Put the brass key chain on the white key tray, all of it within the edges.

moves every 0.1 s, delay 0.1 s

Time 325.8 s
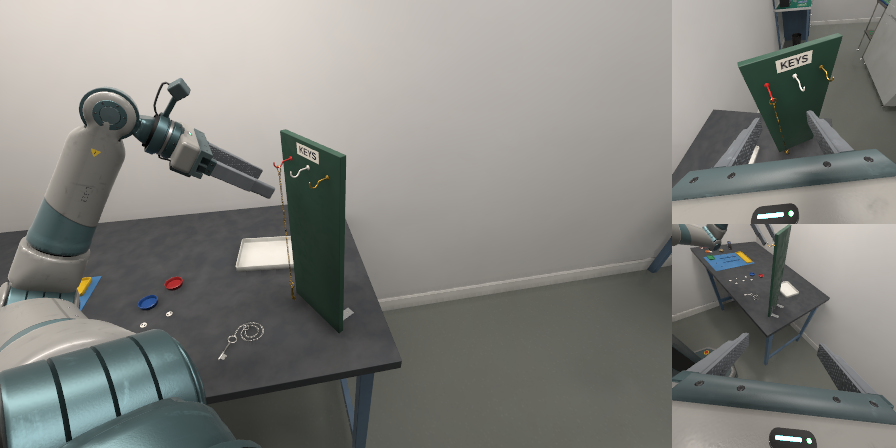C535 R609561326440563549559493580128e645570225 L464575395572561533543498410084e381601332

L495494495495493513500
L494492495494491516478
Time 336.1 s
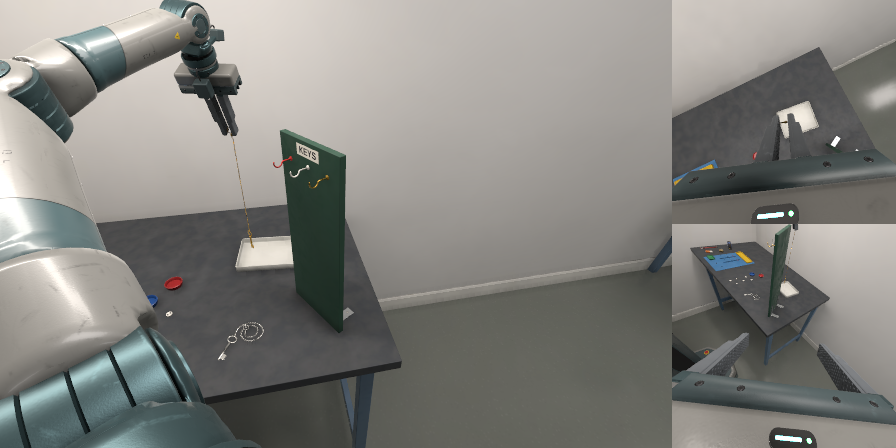C535 R609561326440563549559493580128e645570225 L432571456504592539599500489014e396529353

L519527499
L522527499
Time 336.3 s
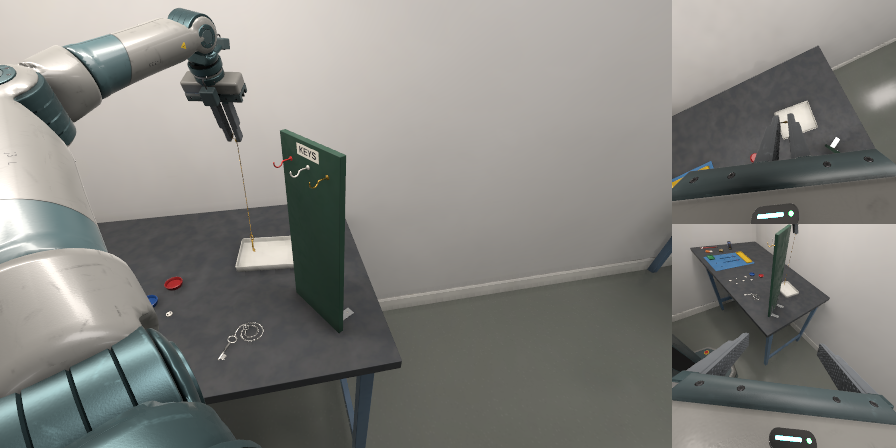C535 R609561326440563549559493580128e645570225 L434575456504592539599500489014e396530354

L523526500
L524527500
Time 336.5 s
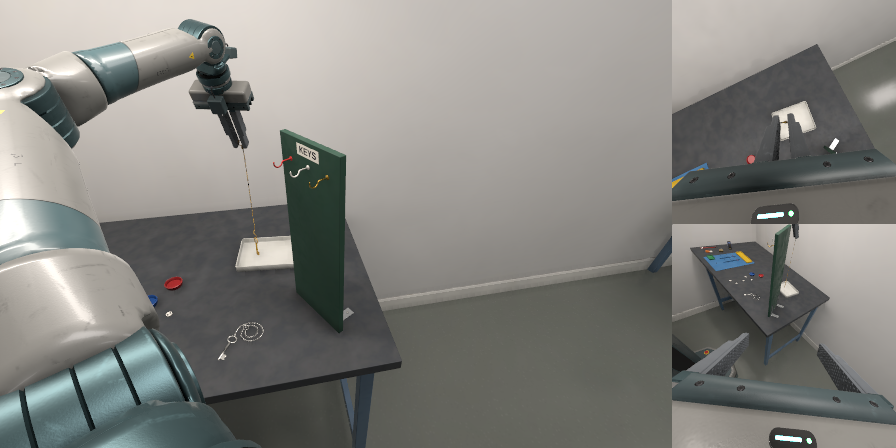C535 R609561326440563549559493580128e645570224 L438580457504592539599500489014e397531354

L520528499e508505508
L517531499e507508508
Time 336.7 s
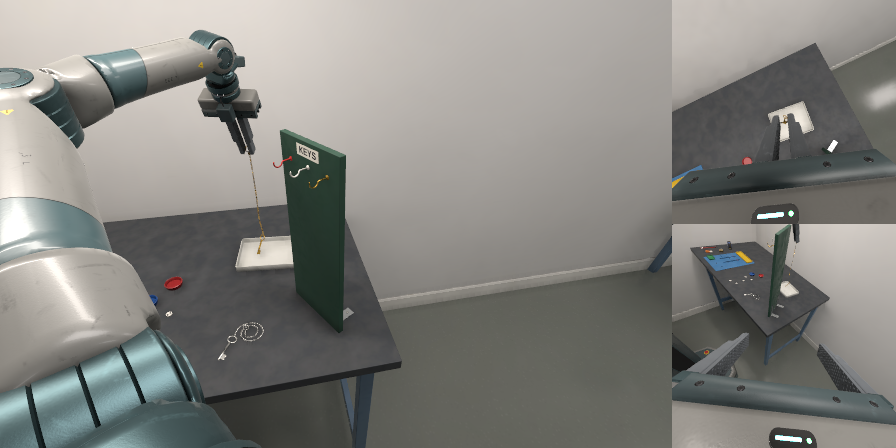C535 R609561326440563549559493580128e645570225 L441584457504592539599500489014e398531355

L513536499e505512508
L510542499
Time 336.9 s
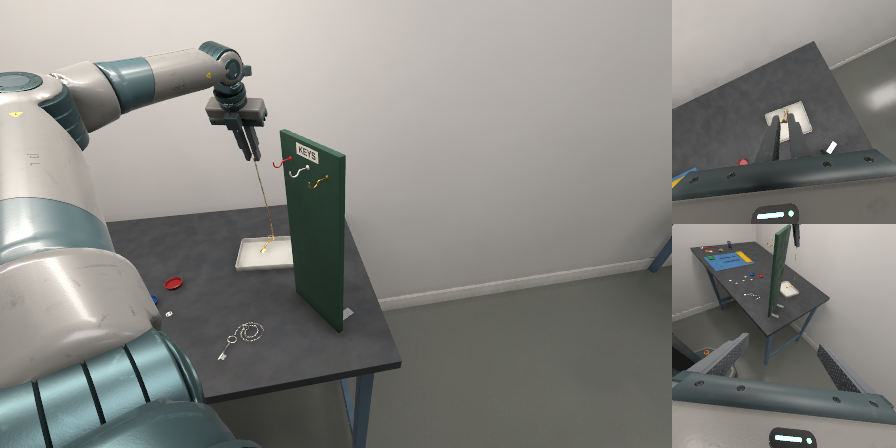C535 R609561326440563549559493580128e645570225 L444589457504592539599500489014e398532356

L506549498
L502554498
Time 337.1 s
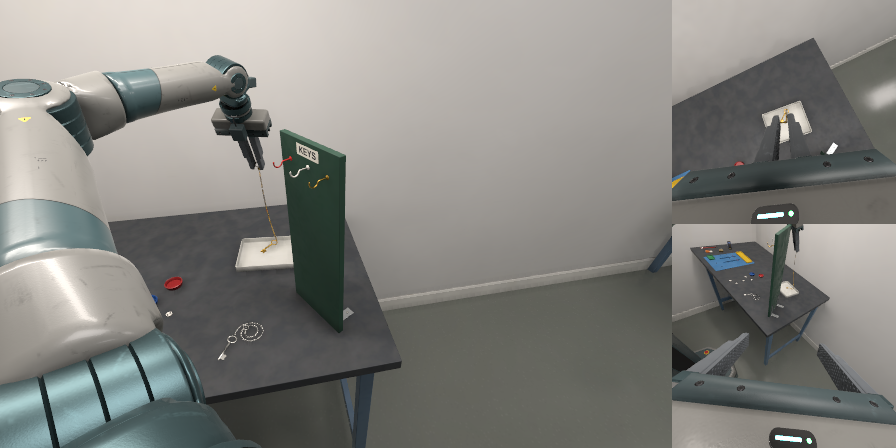C535 R609561326440563549559493580128e645570225 L446596457504592539599500489014e399534357

L498558498
L495559498
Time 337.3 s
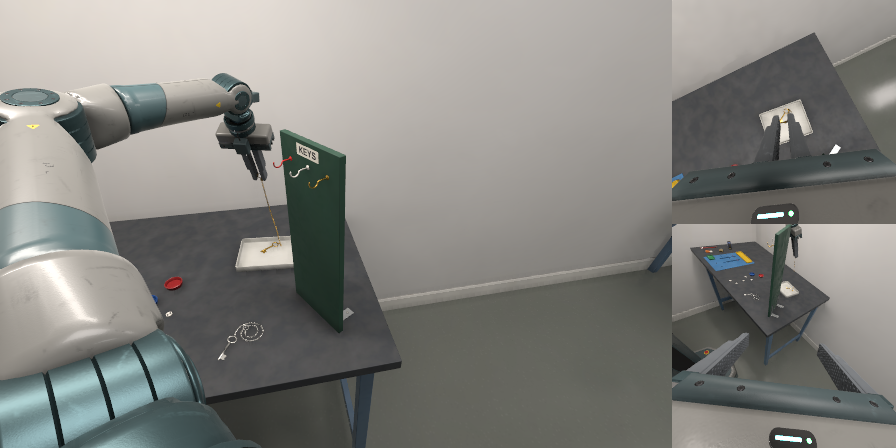C535 R609561326440563549559493580128e645570225 L446605458504592539599500489014e399537358

L492559498
L491559498
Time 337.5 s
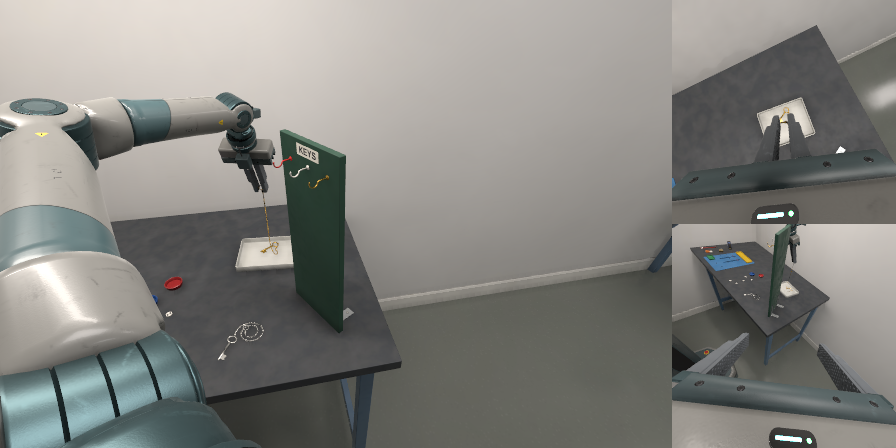C535 R609561326440563549559493580128e645570224 L445615458504592539599500489014e398541358

L490560497
L490559497
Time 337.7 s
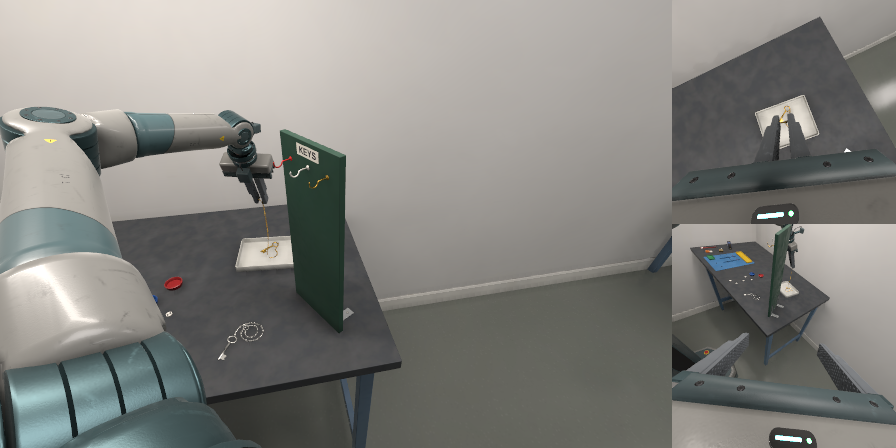C535 R609561326440563549559493580128e645570224 L444625458504592539599500489014e398544359

L490559497
L489558497
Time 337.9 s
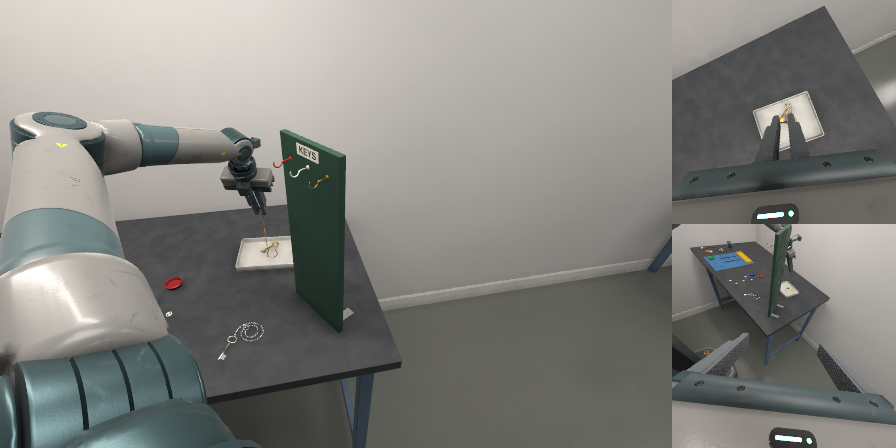C535 R609561326440563549559493580128e645570224 L442634458504592539599500489014e399546360

L489558497
L488558497
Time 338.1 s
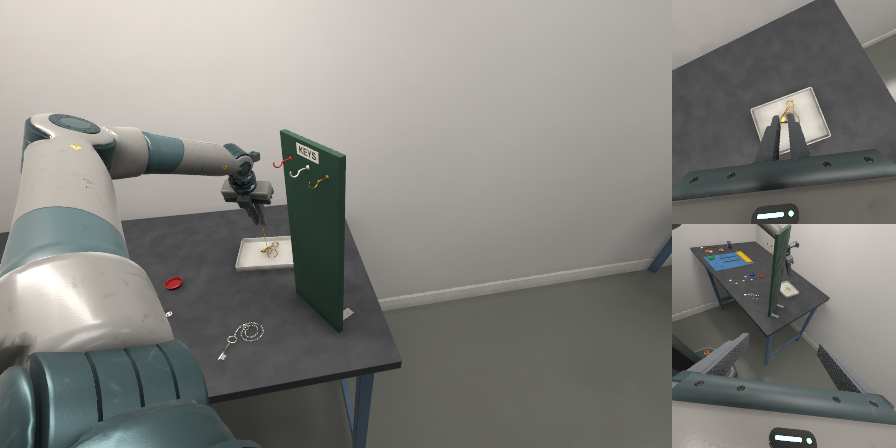C535 R609561326440563549559493580128e645570224 L441644458504592539599500489014e401547361

L488553497
L490547497
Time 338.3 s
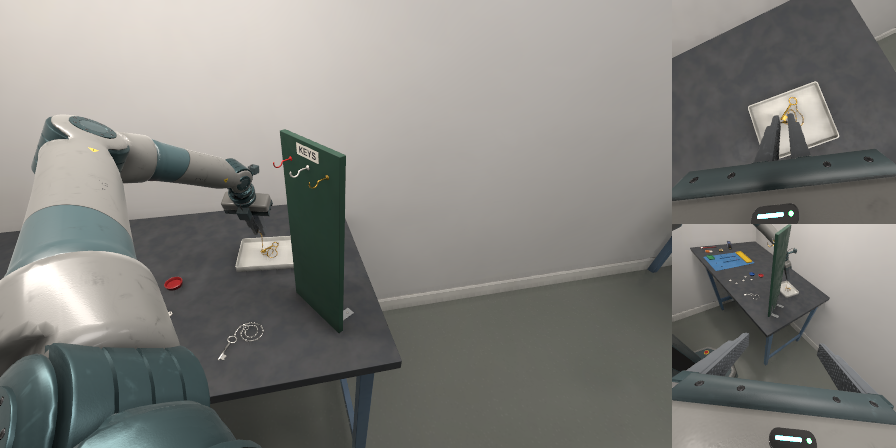C535 R609561326440563549559493580128e645570224 L439654457504592539599500489014e404548363

L491537497e521509513
L493529497e520507512
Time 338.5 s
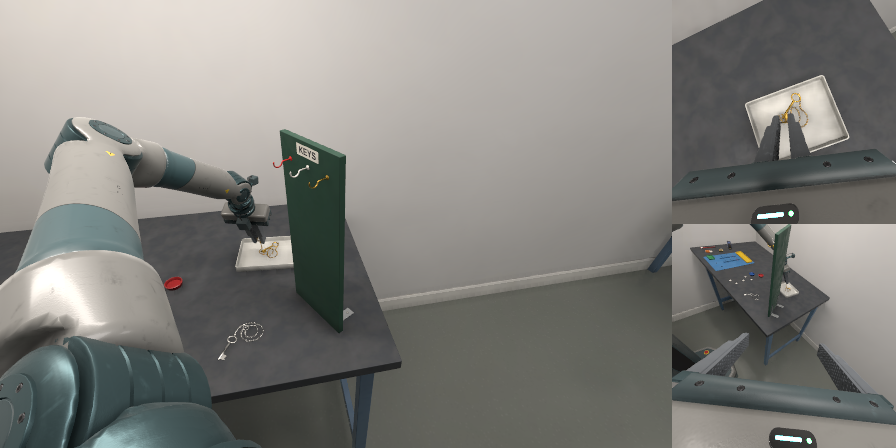C535 R609561326440563549559493580128e645570224 L437661457504592539599500489014e407550365

L495520498e517506510
L496514498e514503507
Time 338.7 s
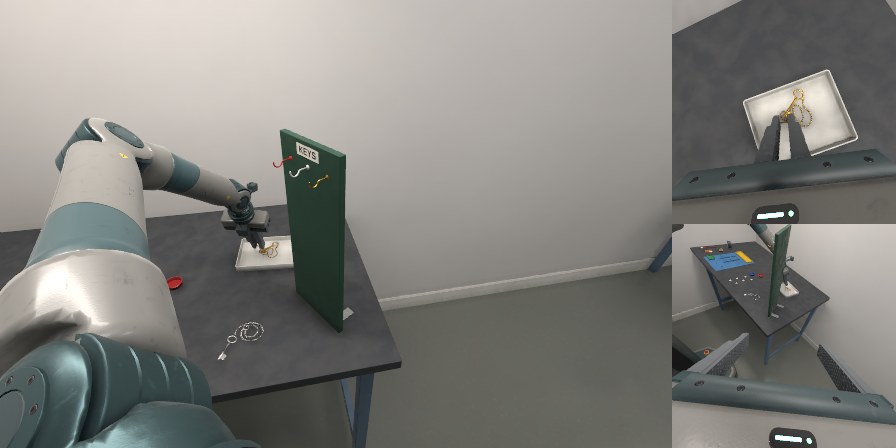C535 R609561326440563549559493580128e645570224 L436666457505592539599500489014e409551367

hold
L498503498
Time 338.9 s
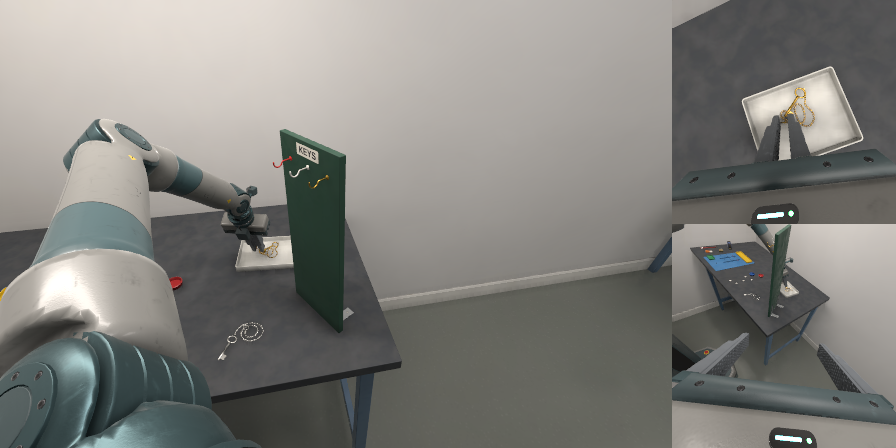C535 R609561326440563549559493580128e645570224 L436669457505592539599500488014e411552368

hold
hold
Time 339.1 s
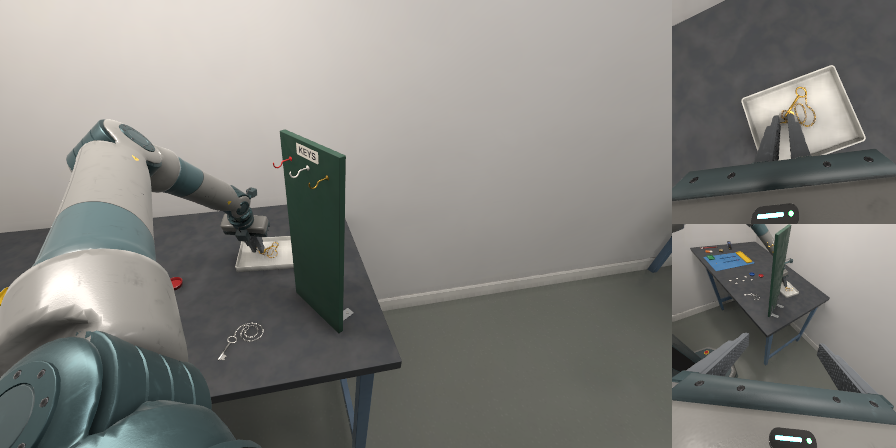C535 R609562326440563549559493580128e645570224 L435669457505592539599500489014e412552368

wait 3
L500497497
hold
hold
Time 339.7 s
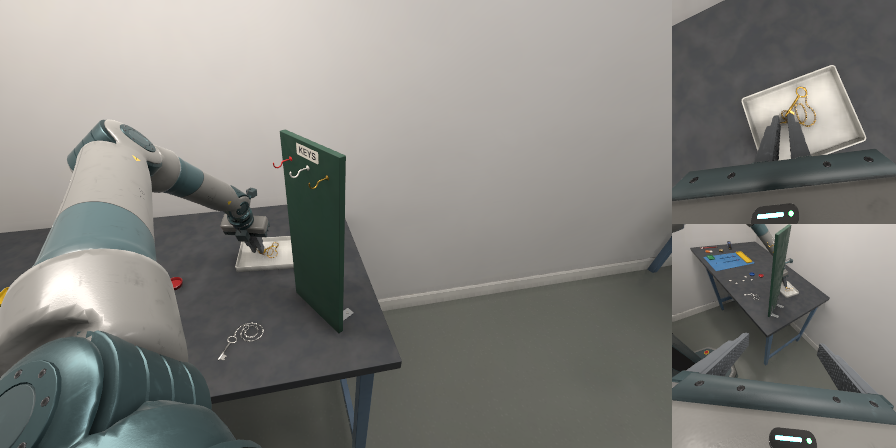C535 R609562326440563549559493580128e645570224 L435670457505592539599500488014e412552368

L500497498
hold
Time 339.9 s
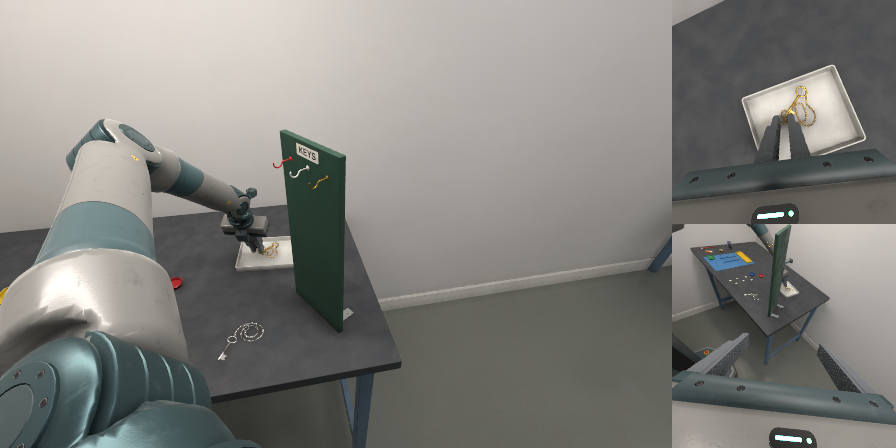C535 R609562326440563549559493580128e645570224 L435669457505592539599500488014e412552368

hold
L500498498500500500525
hold
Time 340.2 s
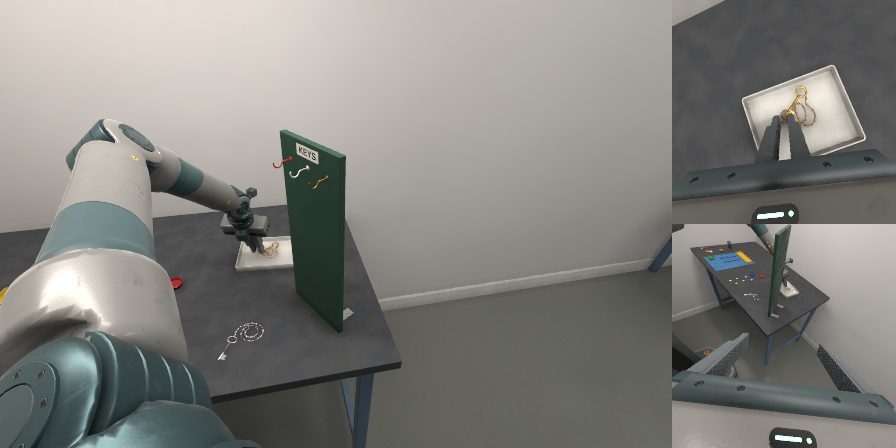C535 R609562326440563549559493580128e645570224 L435669457505592539599500488014e412552368

L500498498
hold
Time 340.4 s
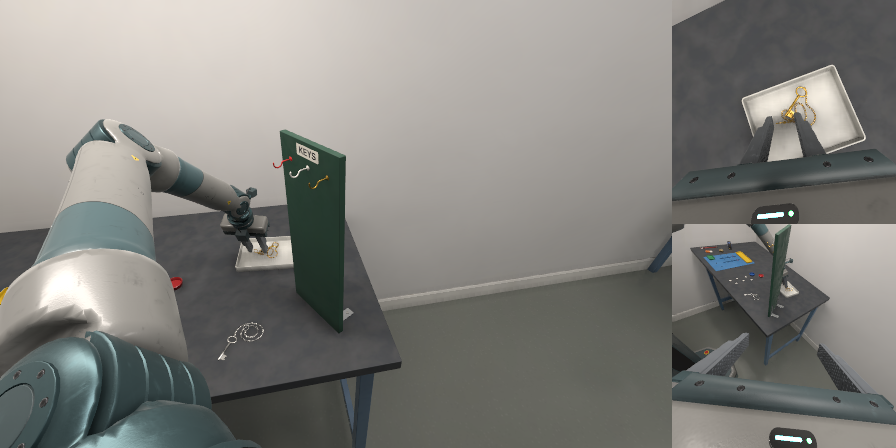C535 R609562326440563549559493580128e645570224 L435669457505592539599500488039e412552368

L500495497
L500490495
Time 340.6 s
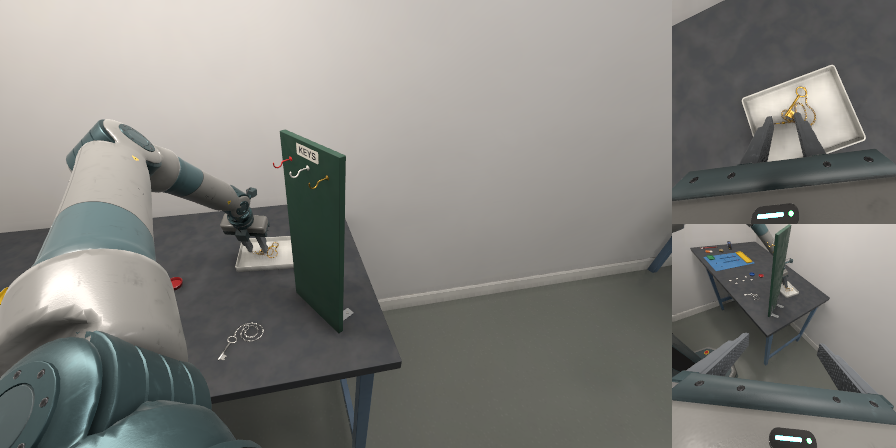C535 R609562326440563549559493580128e645570224 L435669457505592539599500488039e412552368

L499482491500500500510e488495494
L499474488e478494487
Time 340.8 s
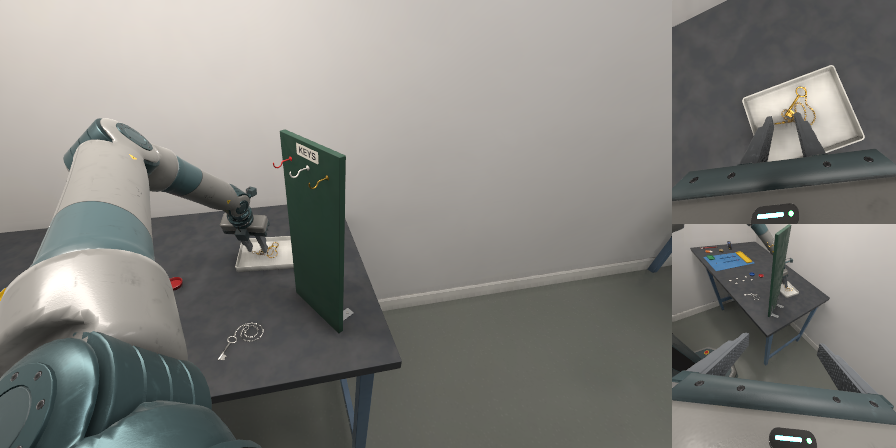C535 R609562326440563549559493580128e645570224 L435668457505592539599500488039e411551368

L498468485500500500528e472494483
L499468485e471499482
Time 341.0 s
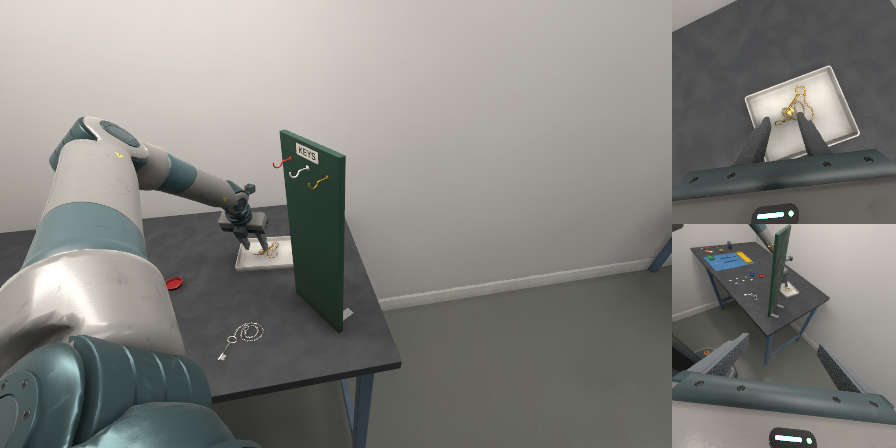C535 R609562326440563549559493580128e645570224 L435664455505592539599500488064e408550366

L499472487e473504482
L499476489
